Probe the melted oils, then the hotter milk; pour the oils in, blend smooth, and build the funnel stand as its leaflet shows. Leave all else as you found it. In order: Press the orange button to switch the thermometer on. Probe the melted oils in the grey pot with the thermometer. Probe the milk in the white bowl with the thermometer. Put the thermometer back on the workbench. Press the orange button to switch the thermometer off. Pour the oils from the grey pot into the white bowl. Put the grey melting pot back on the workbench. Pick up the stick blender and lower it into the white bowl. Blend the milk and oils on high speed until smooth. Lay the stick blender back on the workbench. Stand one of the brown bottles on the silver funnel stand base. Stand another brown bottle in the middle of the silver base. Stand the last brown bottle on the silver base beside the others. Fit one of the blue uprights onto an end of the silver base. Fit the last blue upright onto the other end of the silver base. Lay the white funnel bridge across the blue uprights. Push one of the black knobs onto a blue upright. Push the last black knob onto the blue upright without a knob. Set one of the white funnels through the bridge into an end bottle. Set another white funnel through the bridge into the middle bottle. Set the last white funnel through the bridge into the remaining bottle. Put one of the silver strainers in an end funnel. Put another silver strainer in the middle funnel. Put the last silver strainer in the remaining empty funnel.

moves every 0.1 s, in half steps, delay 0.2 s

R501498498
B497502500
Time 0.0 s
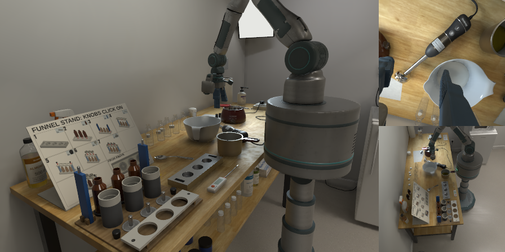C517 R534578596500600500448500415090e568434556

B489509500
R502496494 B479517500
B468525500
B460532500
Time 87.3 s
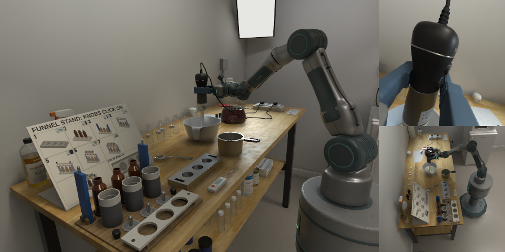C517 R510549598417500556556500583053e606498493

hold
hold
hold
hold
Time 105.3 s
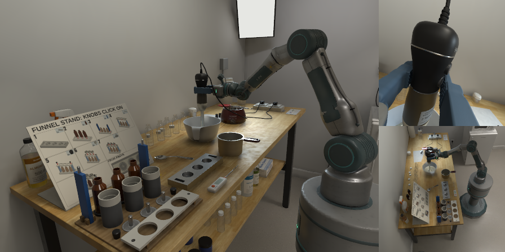C517 R510549598417500556556499583053e606498493

hold
hold
hold
hold
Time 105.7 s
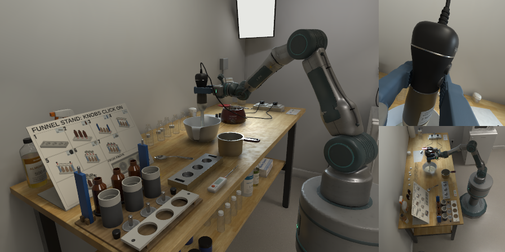C517 R510549598417500556556499583053e606498493

hold
hold
hold
hold
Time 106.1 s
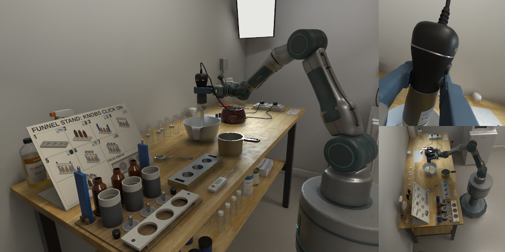C517 R510549598417500556556499583053e606498493

hold
hold
hold
hold
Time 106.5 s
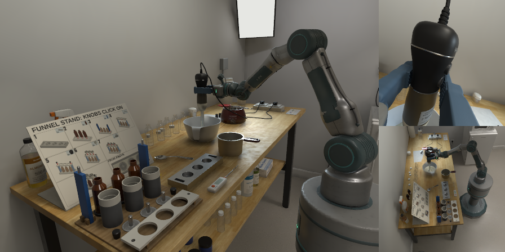C517 R510549598417500556556499583053e606498493

hold
hold
hold
hold
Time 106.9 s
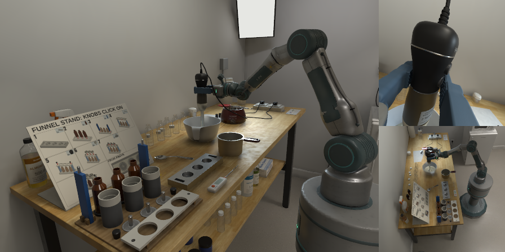C517 R510549598417500556556499583053e606498493

hold
hold
hold
hold
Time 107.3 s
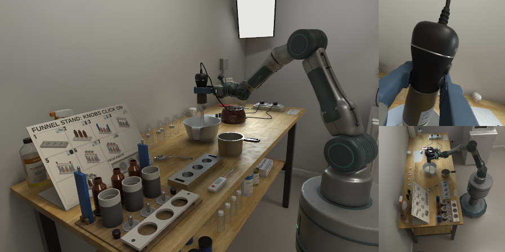C517 R510549598417500556556499583053e606498493

hold
hold
hold
hold
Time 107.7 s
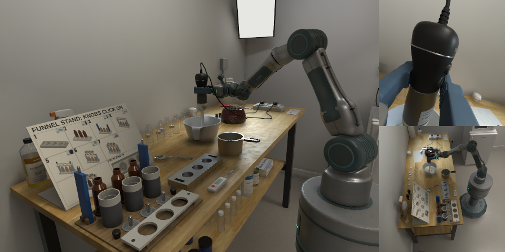C517 R510549598417500556556499583053e606498493

hold
hold
hold
hold
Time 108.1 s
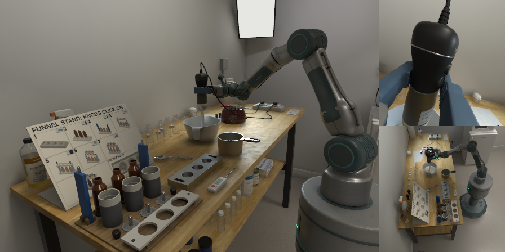C517 R510549598417500556556499583053e606498493

hold
hold
hold
hold
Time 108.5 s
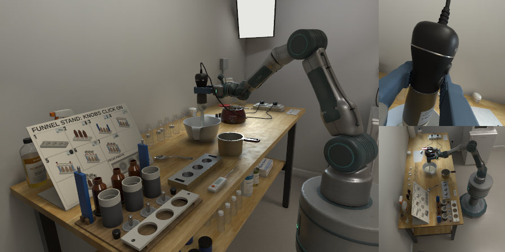C517 R510549598417500556556499583053e606498493

hold
hold
hold
hold
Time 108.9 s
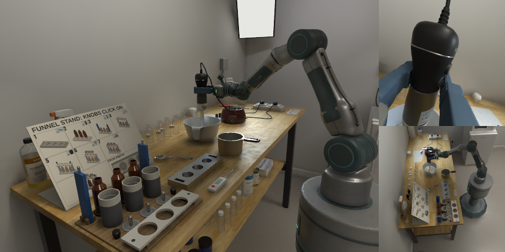C517 R510549598417500556556499583053e606498493

hold
hold
hold
hold
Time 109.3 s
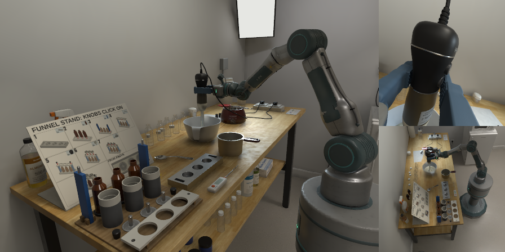C517 R510549598417500556556499583053e606498493

hold
hold
hold
hold
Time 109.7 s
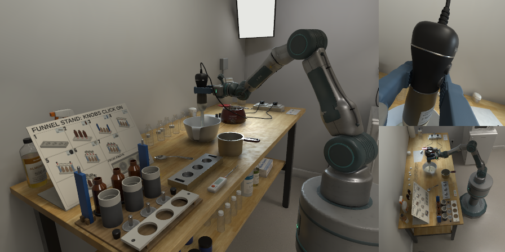C517 R510549598417500556556499583053e606498493

hold
hold
hold
hold
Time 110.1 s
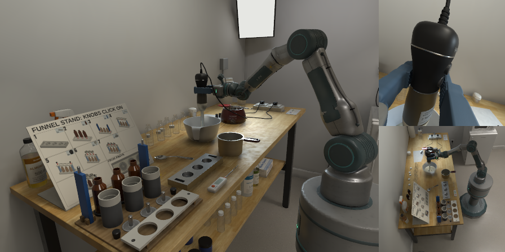C517 R510549598417500556556499583053e606498493

hold
hold
hold
hold
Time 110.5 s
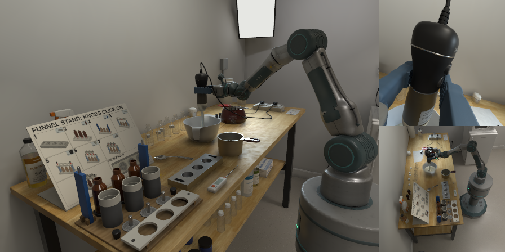C517 R510549598417500556556499583053e606498493

hold
hold
hold
hold
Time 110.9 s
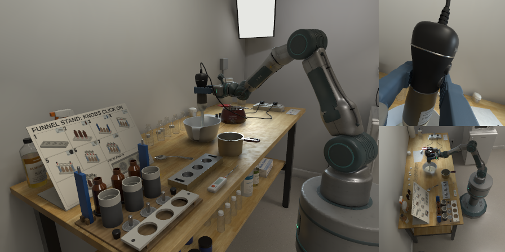C517 R510549598417500556556499583053e606498493

hold
hold
hold
hold
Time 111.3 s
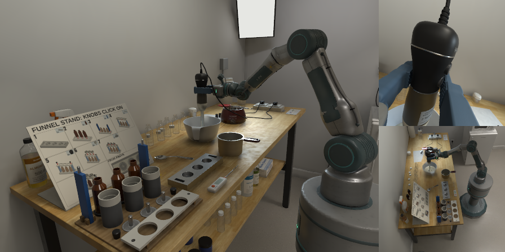C517 R510549598417500556556499583053e606498493

hold
hold
hold
hold
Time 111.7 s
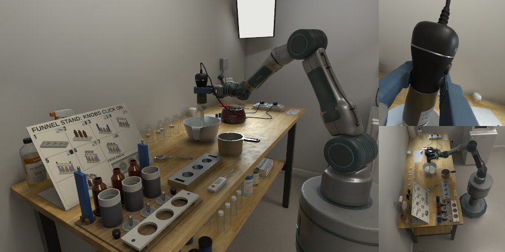C517 R510549598417500556556499583053e606498493

hold
hold
hold
hold
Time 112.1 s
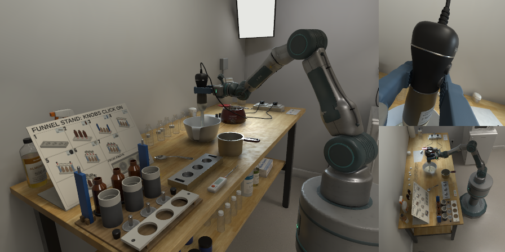C517 R510549598417500556556499583053e606498493

hold
hold
hold
hold
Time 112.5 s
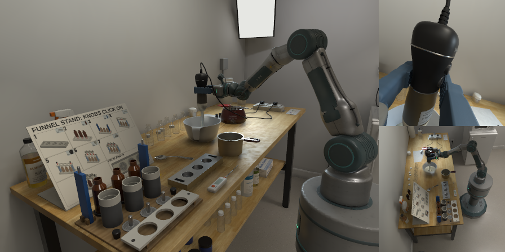C517 R510549598417500556556499583053e606498493

hold
hold
hold
hold
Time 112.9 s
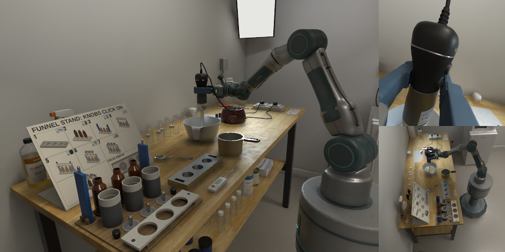C517 R510549598417500556556499583053e606498493

hold
hold
hold
hold
